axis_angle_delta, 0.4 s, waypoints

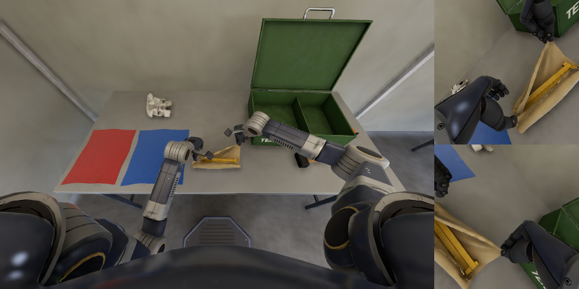R 514 -111 87, -17 -5 -98, 95 26 -17, 0, tips 13 39 125, 18 50 125, 3 48 126, -12 47 122, -28 49 109. L 453 92 82, 2 0 -100, -98 20 -2, 53, tips 15 -14 124, 21 -80 125, 4 -82 125, -12 -80 122, -28 -82 109. Base. Head 0 57. Camera 103 0 704, 54 0 -84, 0 -100 0

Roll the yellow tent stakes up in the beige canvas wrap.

right position: 0.6 -0.1 -0.3; rotation: 0.74 -0.56 0.37 0.1; thumb: 0.6 3.0 -1.3; index: 0.1 -1.6 -0.7; middle: 0.2 -0.8 -0.4; ring: 0.0 0.1 0.0; little: 0.0 0.0 0.0
left position: 1.0 -3.1 -2.6; rotation: 0.19 0.93 0.31 7.6; gripper: 3.8; thumb: 0.0 -0.6 0.0; index: 0.0 0.8 0.0; middle: 0.0 0.9 0.0; ring: 0.0 0.8 0.0; little: 0.0 0.9 0.0
base: 0.0 0.0 0.0
head: 0.2 -0.1
